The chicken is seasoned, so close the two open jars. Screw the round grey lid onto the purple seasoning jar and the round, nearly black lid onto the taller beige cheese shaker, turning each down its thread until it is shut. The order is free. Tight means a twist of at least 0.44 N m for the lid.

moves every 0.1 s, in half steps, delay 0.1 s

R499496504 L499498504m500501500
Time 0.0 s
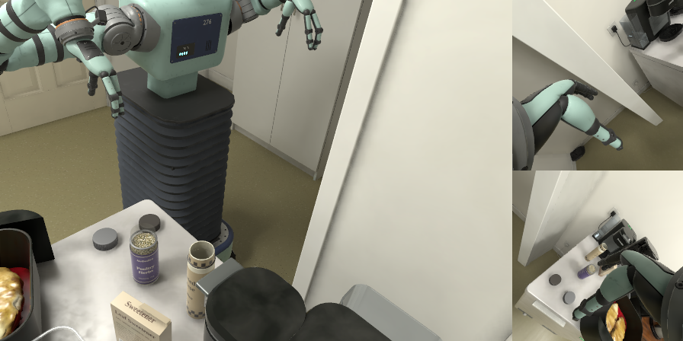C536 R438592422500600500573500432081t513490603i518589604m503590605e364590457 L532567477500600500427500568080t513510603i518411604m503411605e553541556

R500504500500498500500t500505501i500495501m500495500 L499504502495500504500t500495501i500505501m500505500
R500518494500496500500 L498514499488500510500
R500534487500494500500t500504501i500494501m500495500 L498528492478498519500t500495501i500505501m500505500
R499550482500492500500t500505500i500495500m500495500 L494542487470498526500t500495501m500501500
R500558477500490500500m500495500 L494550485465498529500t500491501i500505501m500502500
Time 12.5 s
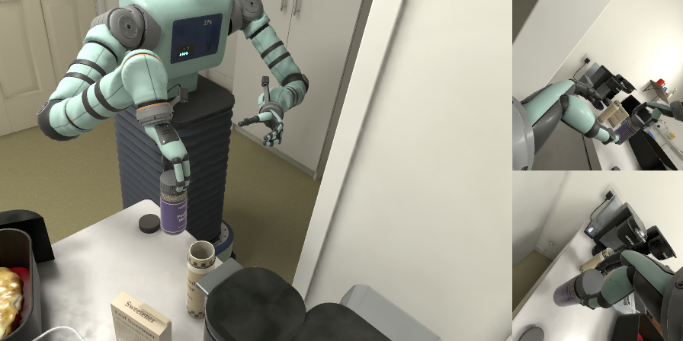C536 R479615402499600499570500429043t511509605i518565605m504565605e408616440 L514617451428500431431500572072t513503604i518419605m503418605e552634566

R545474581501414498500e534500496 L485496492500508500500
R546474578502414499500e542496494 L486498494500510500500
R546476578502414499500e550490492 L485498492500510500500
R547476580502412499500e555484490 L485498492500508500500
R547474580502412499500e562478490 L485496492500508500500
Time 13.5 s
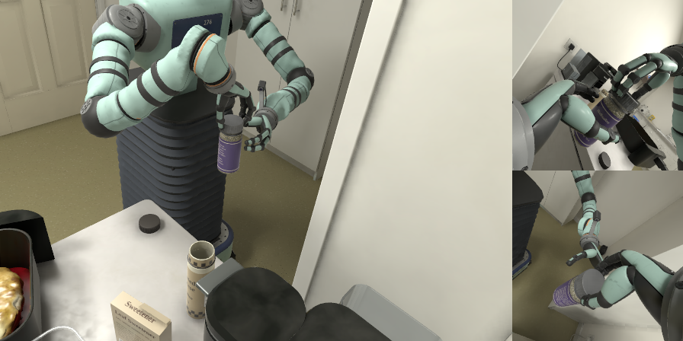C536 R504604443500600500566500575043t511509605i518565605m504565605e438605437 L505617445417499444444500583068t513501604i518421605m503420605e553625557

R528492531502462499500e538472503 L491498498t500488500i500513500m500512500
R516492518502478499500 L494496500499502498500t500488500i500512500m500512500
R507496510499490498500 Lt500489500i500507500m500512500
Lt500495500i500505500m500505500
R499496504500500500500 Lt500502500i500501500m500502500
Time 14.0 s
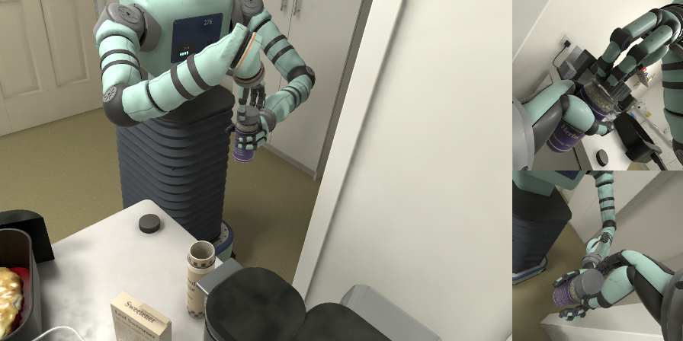C536 R510603449500600500544500590043t511509605i518565605m504564605e443601437 L503617445416500446446500584033t513484605i518438605m504439605e553624556

Lt500496499i500505499m500500499
Lt501486497i500509498m500503498
Lt501480495i500511497m500505498
hold
R499498502 Lt501484496i499510498m500505499
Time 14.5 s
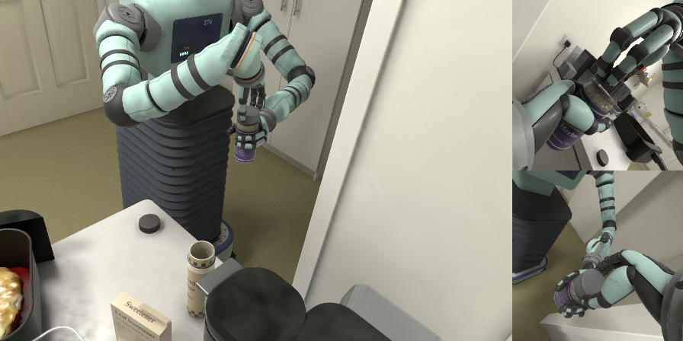C536 R510603449500600501544499590043t511509604i518565606m504564605e444600437 L503617445416500446446500584021t513478603i518445603m504443603e553624556

Lt502486497i499508499m500503500
R499498504 Lt502487497
hold
Lt502489498i500506499m500499500
Lt502491499i500505500m500499501
Rt503530493i499482496m500490498 Lt502493499i500504500m500498501
Rt503532492i499481495 L499496502t502493499i500503500e507488496
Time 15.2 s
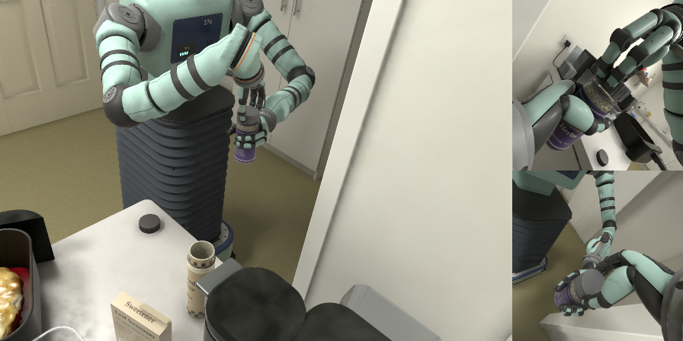C536 R510603449500600501544499590043t511509604i518565605m504564605e443601437 L503617445416500446446500584022t512480603i518444604m504445604e553624556

Rm500489497 Lt502494499m500498500e509482495
R501496504500506500500 Lt502490498i500506499m500500499
R504496505500524500500 L501496502500492500500t502480495i500512497m500504499
R506498505500548500500 L500496500500482500500t503474492i499516495m500506498e488520501
R504498505500572500500 L500496500500474500500
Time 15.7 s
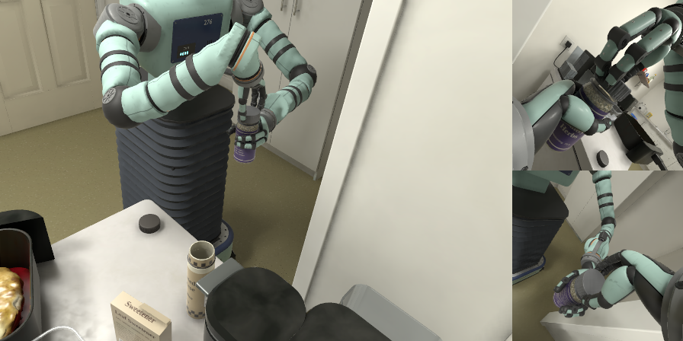C536 R510603450500600500556500583043t510509604i518565605m503565605e441603437 L504617444418500443443500582020t513479603i518445604m504446603e553624556

R501496504500590500500e466530499 L499496498500468500500i499513496
R501496502502596499500 L499496498500466500500t503477493i500511497
R501498502501596498500e467504495 L501496498499466498500
R502498501499596498500 L501498498499464498500
R502498501500598500500t506532492e482464489 L504498499500464500500
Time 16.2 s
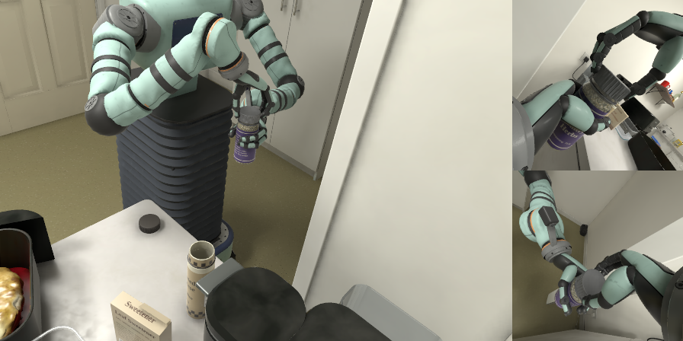C536 R511604449500600500599500511043t509509604i518564605m503564605e431604436 L505617442439500421421500561017t513478603i518447603m504450602e541636556

R501498504500598500500 L504496501500464500500
R501498504500596500500e509430489 L504496501500464500500
R501498502502598499500 L504496501500462500500e435522484
R501498502502598499500 L506496498500462500500e446510480
R499496504500596500500 L506496498499464498500e458500477
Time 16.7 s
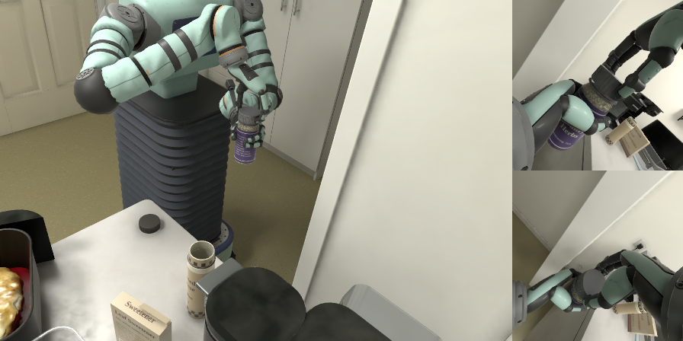C536 R511604449500600500567500426042t506510604i519564605m503565605e434583433 L508617441468499405405499532017t513478603i517447603m504450602e525643553

R499496504501592502500t514531493m500487497e544370522 L504496501501466498500e462496476
R499496502502578501500e539370532 L505496503502470499500e477494484
R497494503502562499500t519531493e532396537 L503496503500476500500t502482494e455502488
R497494503501544502500e528432531 L502496501500482500500
R497494503501528502500t523531493m499485496e519456523 L501496502500488500500
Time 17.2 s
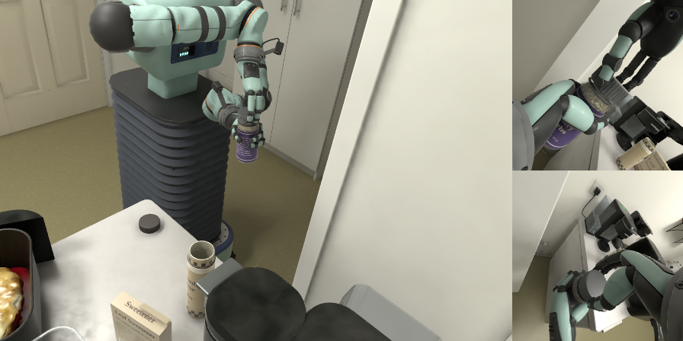C536 R511604449501600499504499400041t499511603i520563605m505567605e443554441 L510617441491500400400499509014t513475602i518447603m504450602e516643549

Rt524532493i496482495
R501496502t525532492m498485496 L503498503
L503498503500494500500
hold
Rt512524496i498488497m499490497 Lt505479494i499510498
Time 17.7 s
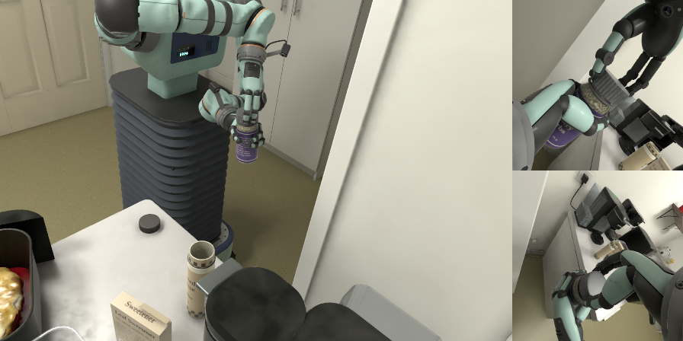C536 R511604448500600500497500400042t506510604i519562605m504566605e444552442 L510617440494500400400500506015t512476602i518448603m504450602e515644549

R499496504500506500500t504507500i499496500m500497500
Rt500499500i500501500m500501500
Rt501499500i500502500m500501500
Rt502499500i500502500m500502500
Rt501498500i500502500m500502500
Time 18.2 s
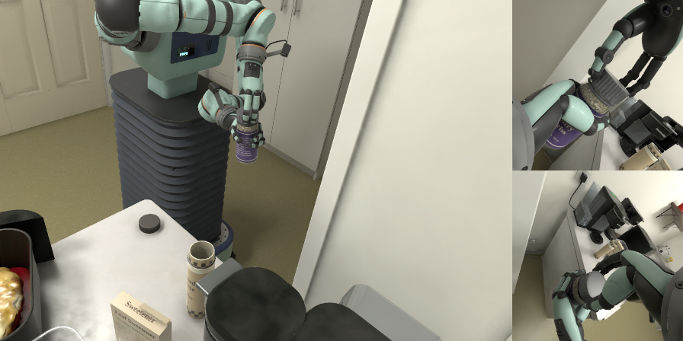C536 R511604449501600500495500400047t505507604i519565605m504568606e444552442 L510617441495500400400500505015t513476602i517447603m504450602e514644549

Rt503495500i499506500m500506500
Rt505491500i499513500m500510500
Rt505493500i499512500m500510499
Rt504496501m500505500
Rt503500501
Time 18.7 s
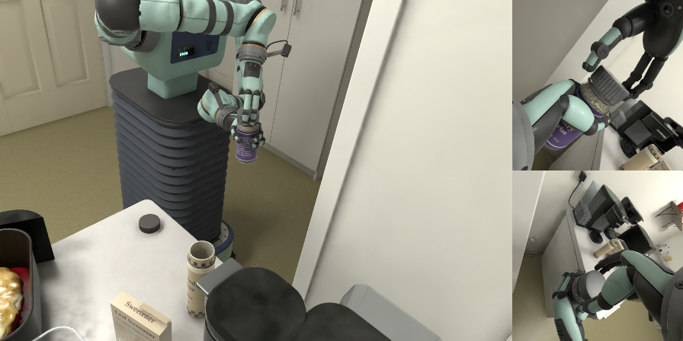C536 R511604449500600500494500400067t510499604i518578605m504579605e444551442 L510617440496500400400500504015t513476602i517447603m504450602e514644548

hold
R497496505500494500500t501501500
R492494507500476500500
R487494506500452500500
R489496505500428500500
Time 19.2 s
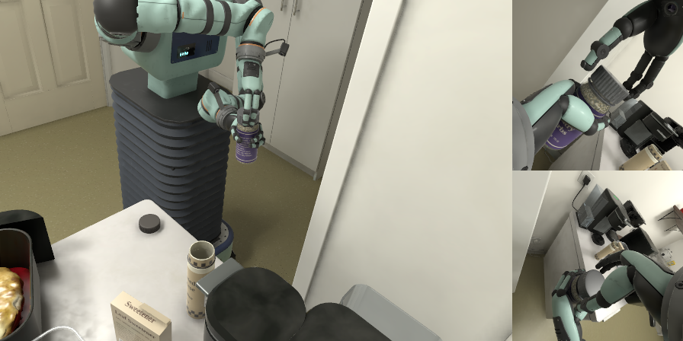C536 R510604449500600500508500400067t513499605i518579605m504579606e439555439 L510617441496500400400500504015t513476602i517447603m504450602e514644548

R495498504500418500500 L499496502
R498496501499436498500
R501496502499460498500
R504498505500480500500
hold
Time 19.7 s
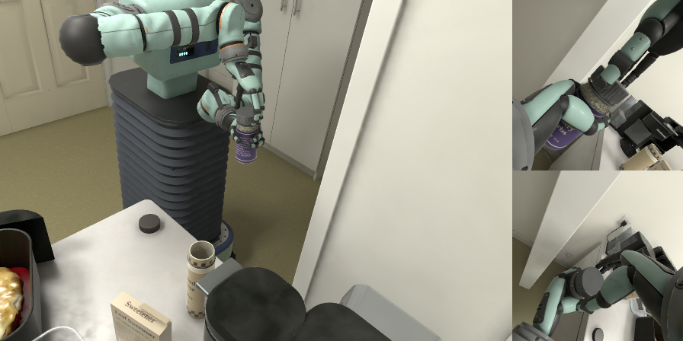C536 R509604449500600500559499420067t513499605i518579605m504579606e428567434 L510617440496500400400500504015t513476602i517447603m504450602e514644549

hold
R499496502
R499496502499502498500t500503500i500497500m500497499
R499498502500500492500t500504500i499496500m500499499
R501498504500500487500t500511501i499492501m500497500
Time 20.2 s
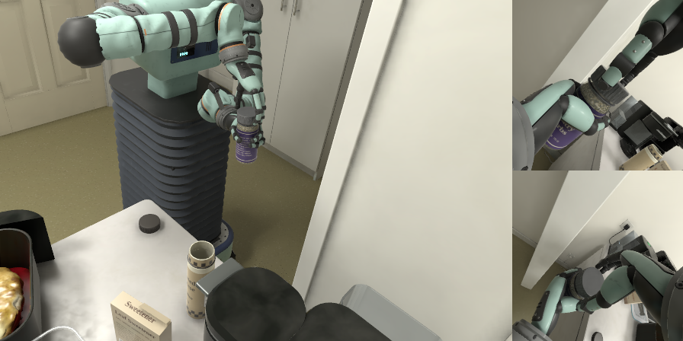C536 R509604449502600500560499420064t513501605i518578605m504578605e427568434 L510617440496500400400500504015t513476602i517447603m504450602e514644548

Rt500501500i499500500m500499500 Lt502479494i500511497
Rt500498500i500502500
Rt500497499i500501499m500499500
Rt500503500i501496500m500495500
Rt500504500i500495500
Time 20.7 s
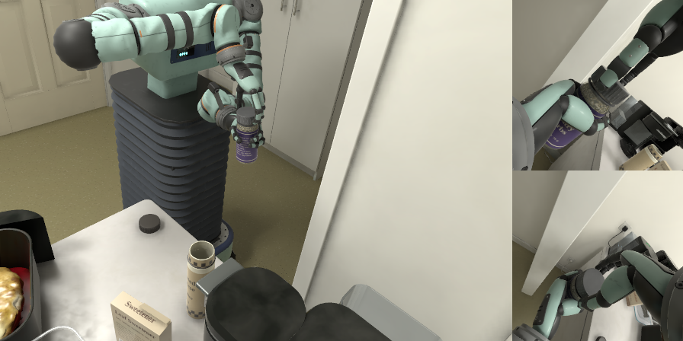C536 R509604449507600500560496420059t513504605i517575605m504576605e426568434 L510617440496500400400500504015t512476602i518448603m504450602e514644549

R499496502t500505500i500494500m500495500
Ri500495500m500495500
Rt500504500i500495500m500495500
Rt500504500i501500500m500495500
Rt500499500i500501500m500495500
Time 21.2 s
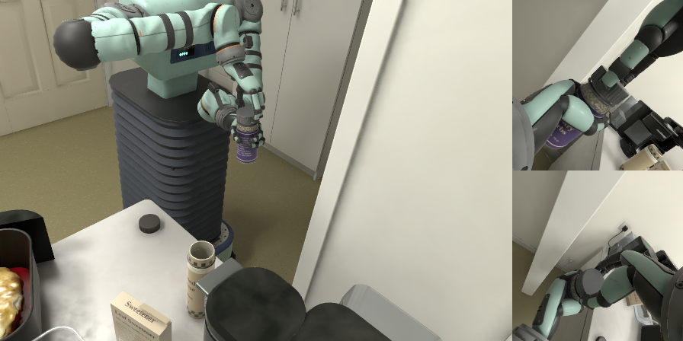C536 R509604449507600500560496420047t513509605i518569605m504568605e426568434 L510617441496500400400500504015t512476602i518448603m504450602e514644549

Rt500505500i500496500m500499500
Rt500513498i499491499m500497499
Rt501520497i499487499m500495499
Rt501519497m500494498 Lt504480494m500501499
Rt501520497i500486498m500492498
hold
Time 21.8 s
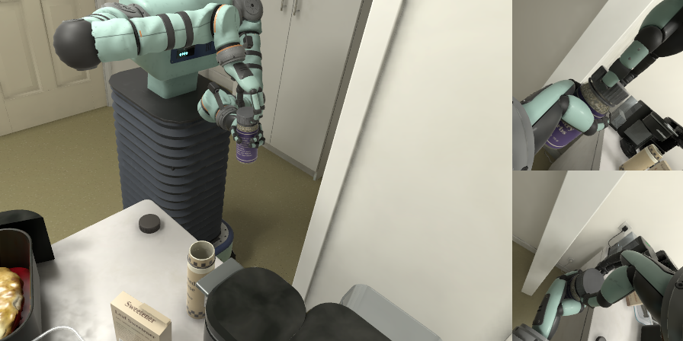C536 R509604449507600500560496420044t513511604i518568606m504567605e426568434 L510617440496500400400500504015t512476602i518448603m504450601e514644548

hold
R499496504500526500500t502524495i499484497m500491498
R499496504500552500500t502530493i499480496m500489498
R499496504500562500500
R499496504500562500500t508531492i498479495m500488497
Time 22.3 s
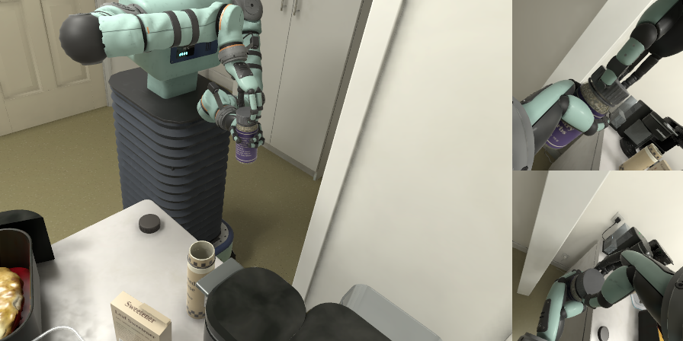C536 R509604449507600499538496407042t507512604i520566605m503567605e433561436 L510617440496500400400500504015t512476602i518448603m504450601e514644549

R497496505498548501500t513531492m500487497
R497496503498532501500
R496496501501518502500t520531493 Lt506479494i499509498m500501500
Rt522531492
Rt523531492
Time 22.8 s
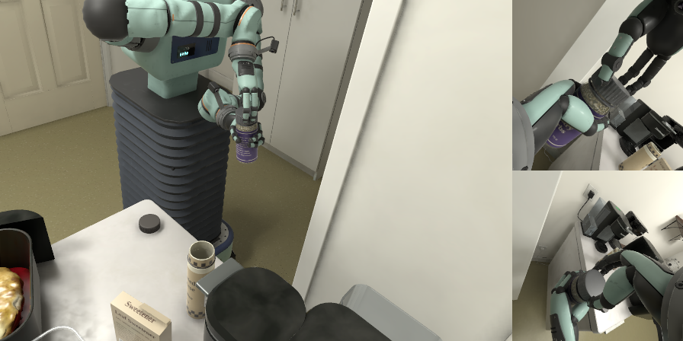C536 R509604449506600496508496400041t501513603i521564605m504567605e439555439 L509617440494500400400500506015t512477602i518448603m504451601e514644549

Rt523532491i495481495
Rt524530492 Lt504484496i500507498
Rt523528493i495483496m499488497 L504496505t501494499i500502500
Rt521527493i496483496m499489497 Lt499500500i500499500m500499500
Rt513527493i497483496m500493498 L500496506t499502500m500498500
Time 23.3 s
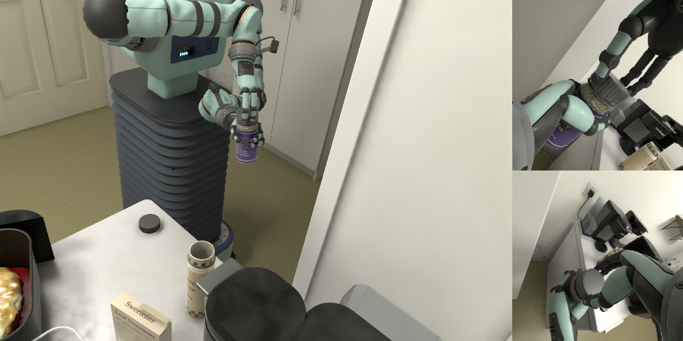C536 R509604449506600496508496400042t516510605i518566605m503564605e439555439 L510617441494500400400500506016t514477602i518446603m504451601e514644549

Rt504523495i498485497m500496499 L499496504t499502500i500499500m500497500
Rt500522496 Lt500501500i500499500m500497500
Rt497522496 Lt500504501i500495501m500492502
Rt496522496m502497499 Lt500512501i500486501m500484503
Lt500520501i500478501m500482504
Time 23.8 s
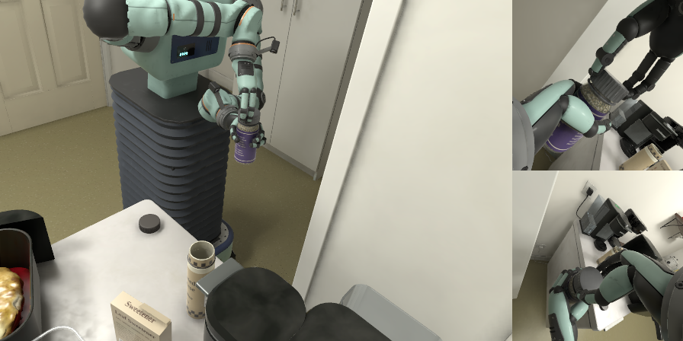C536 R509604449505600497507496400042t520511605i516567605m502563604e439554440 L510617441495500400400500505029t513484603i518440604m504444602e514644549

Lt500520501i500476500m500480503
R500496500t497522496i500484498 L499496504t500512501i500487500m500484501
R499496482500492500500 L501496510500506500500t500504500i500496500
R497498455500484500500e466546477 L504496520500516500500i500501500m500495499
R488500422500474500500 L507498529499526498500e566504533
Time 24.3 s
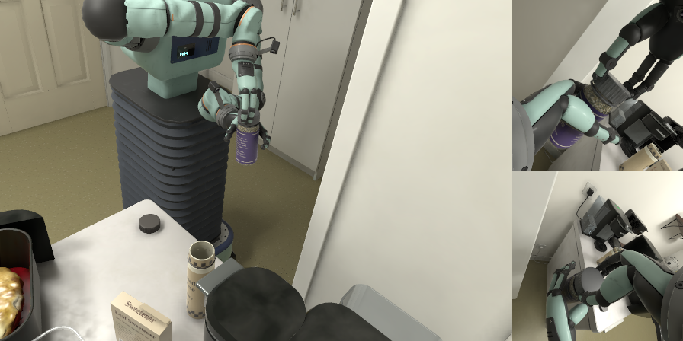C536 R509604446505600497511496401043t516511605i517567605m502565605e435559437 L510617442492500400400499508074t513504605i518416605m503419605e517645551

R479504400499466502500t499522496i500484497m501494499 L509498539500532500500i500501500m500499500e576506544
R463514396499464502500 L514498542500534500500e578502552
R446522403498464501500 L522498539498536501500
R434526411498462501500 L529496535498538501500e584480552
R429528417498462501500 L536496531500536500500e577476548
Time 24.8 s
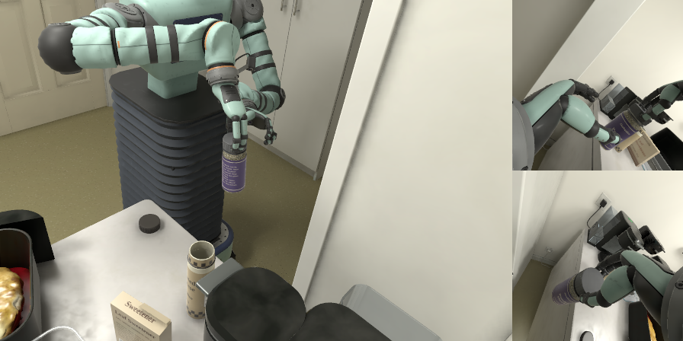C536 R499609418504600499542498409043t514511605i518567605m502565605e410573434 L513617452462500408408499538074t513504604i518417605m503418605e538644565

R428530419498462501500t500522496 L536496523500532500500e566472539
R428532417499462502500 L535496513498528501500e556470527
R427530415499464502500 L528496509500520500500e539474518
R428530417499464502500 L516496506500512500500e522484510
R428532419499462502500 L507496504e509492503
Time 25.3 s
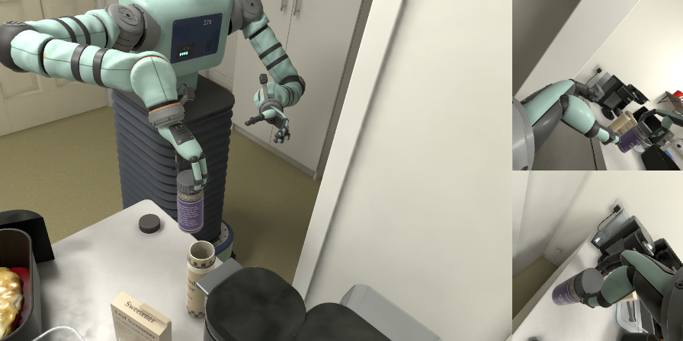C536 R479618395502600500572499430043t512511605i518567605m502565605e392575439 L521617456440500420420499560074t513504604i518417605m503418605e551637572

R432536424499462502500 Le502498501
R450542444498468501500
R472550469498476501500
R488540489499484502500
R496526501499490502500
